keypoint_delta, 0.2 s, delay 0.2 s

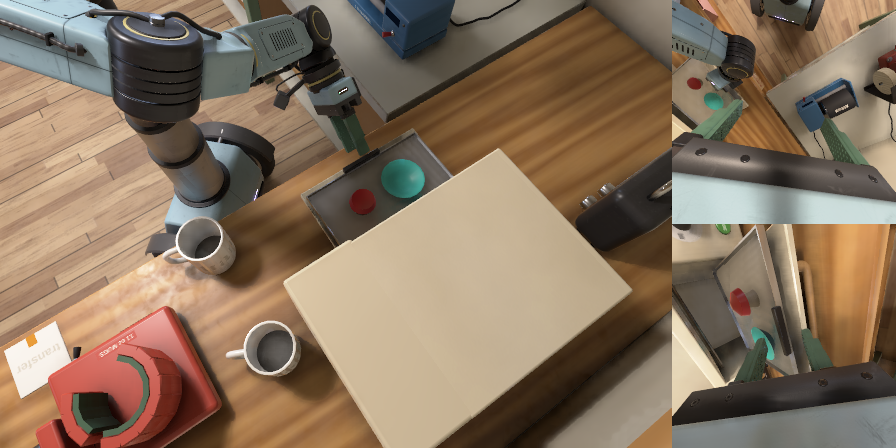R 31 659 413, 42 67 -61, -37 74 56, 49. L 6 354 644, 0 100 0, 20 0 98, 110. Camera 761, -1 93 36, 100 1 0

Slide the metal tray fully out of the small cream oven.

R498398502510516483443559587 L500500500
